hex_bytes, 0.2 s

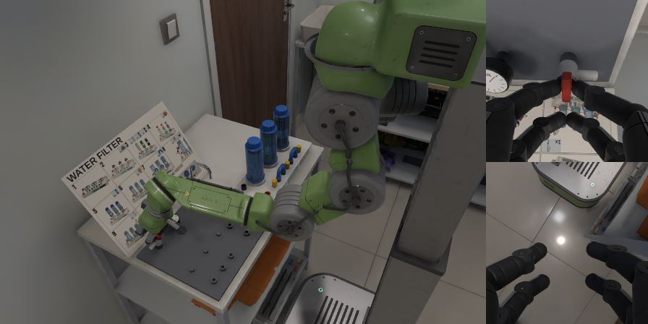R 366 916 1106, 2 97 -26, -100 0 -7, 38, tips 18 -27 147, 18 27 146, -18 27 147, -18 -27 147. L -311 840 665, -36 91 22, -50 0 -87, 8, tips 18 11 147, 18 -13 147, -18 -7 147, -18 7 147. Base. Camera 912, -4 66 75, 100 5 0

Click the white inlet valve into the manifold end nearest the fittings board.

800800800800800800B2F800800800800800800800800800800800800800800800800800800FFF8007957E08008967D18008497C58007B37C5800800800
